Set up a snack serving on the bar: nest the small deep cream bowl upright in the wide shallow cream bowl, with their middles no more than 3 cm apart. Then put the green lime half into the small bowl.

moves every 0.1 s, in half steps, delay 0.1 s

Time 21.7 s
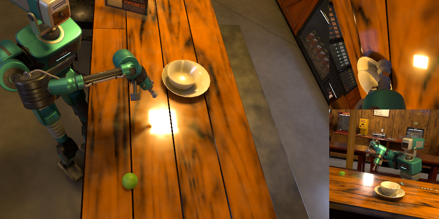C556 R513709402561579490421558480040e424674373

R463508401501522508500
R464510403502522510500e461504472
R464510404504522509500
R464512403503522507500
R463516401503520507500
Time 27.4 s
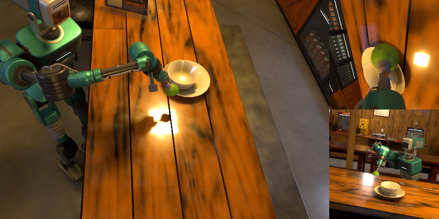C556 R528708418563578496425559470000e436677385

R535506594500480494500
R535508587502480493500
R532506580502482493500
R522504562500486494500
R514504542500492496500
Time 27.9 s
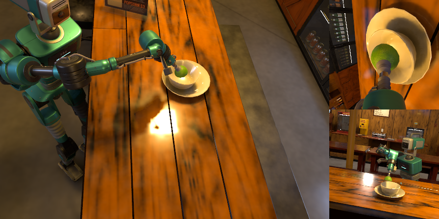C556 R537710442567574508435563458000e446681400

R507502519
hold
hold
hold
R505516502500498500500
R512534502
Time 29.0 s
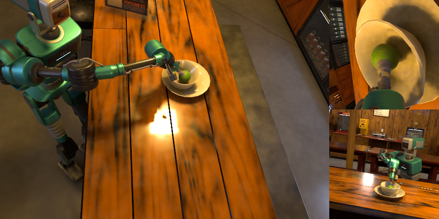C556 R543724447568573510437564456000e451690406

R504520500
R503510501
R502502499500500500530
hold
R500502500
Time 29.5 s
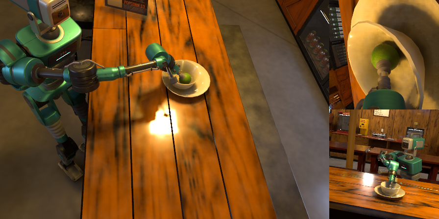C556 R544727447568573510438564456000e452693407

hold
R500498500
R497490499
R493478498
R487456499
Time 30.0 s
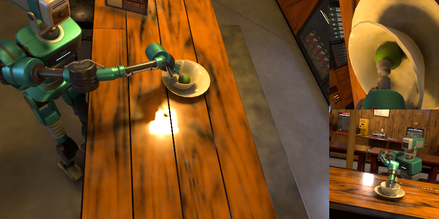C556 R543726446568573510437564456040e452692407

R480436499499500503500
R470420495498500505500
R461412494499500509500
R452414493499500513500
R450422494498500516500
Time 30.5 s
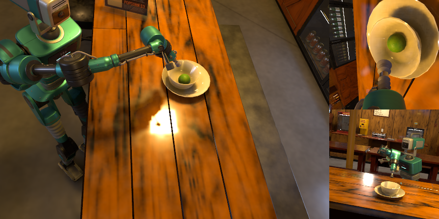C556 R537709446565575509435562455040e448682404

R462442496499500513500
R475464497499500509500
R488484498
R496494500499500503500
hold
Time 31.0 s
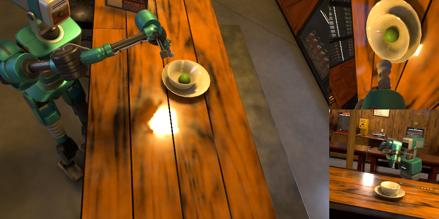C556 R528695444557582509429554455040e444674404

hold
hold
hold
hold
hold
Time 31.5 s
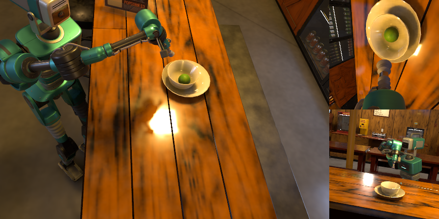C556 R528695444557582508429554454040e444674404

hold
hold
hold
hold
hold
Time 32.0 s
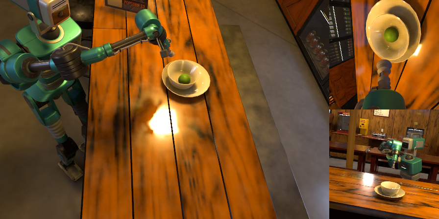C556 R528695444557582508429554454040e444674404

done
